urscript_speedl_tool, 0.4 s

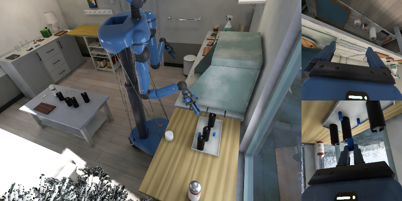R 243 933 888, 43 62 -66, 84 0 55, 17. L 167 943 1819, 56 82 -6, 11 0 99, 94. Base. Camera 1993, -8 66 75, 99 12 0

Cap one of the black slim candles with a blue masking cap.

speedl(in_tool([0.000, 0.000, 0.000, 0.00, 0.00, 0.00]), a=5) # right
rq_move(230) # right
speedl(in_tool([0.000, 0.000, 0.000, 0.00, 0.00, 0.00]), a=5) # left
rq_move(0) # left
set_base([0.000, 0.000, 0.000])
